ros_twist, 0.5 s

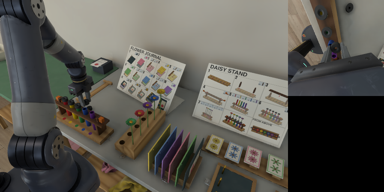R 386 197 162, 1 0 -100, 100 8 1, 30. Base. Camera -59 -439 727, 67 44 -60, 54 -84 -2

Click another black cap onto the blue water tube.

twist: {linear: {x: -0.034, y: -0.008, z: -0.015}, angular: {x: 0.00, y: 0.00, z: 0.00}}
gripper: {position: 0.021}
cmd_vel: {linear: {x: 0.000, y: 0.000}, angular: {z: 0.000}}
